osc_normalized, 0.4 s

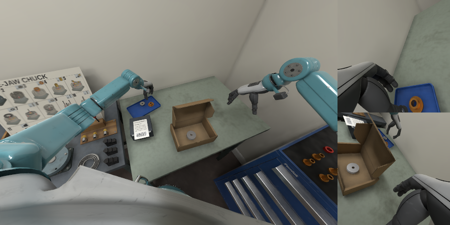R 542 -229 214, -12 -18 -98, 56 80 -21, 96, tips 15 -10 124, 21 104 125, 4 103 125. L 622 279 98, 0 0 -100, -100 9 0, 43, tips 15 -18 124, 21 -76 126, 4 -76 125. Base. Head 14 52. Camera 122 18 615, 60 15 -79, 24 -97 0

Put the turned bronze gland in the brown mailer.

[0.000, 0.000, 0.000, 0.000, 0.000, 0.000, -1.00, 0.000, 0.000, 0.000, 0.000, 0.000, 0.000, 0.000, 0.000, 0.000, 0.008, 0.003, -0.161, 0.000, 0.000, 0.000, 0.11, 0.000, 0.000, 0.000, 0.000, 0.008, 0.000, 0.000, 0.000, 0.000, 0.000, 0.000, 0.000, 0.000, 0.000]
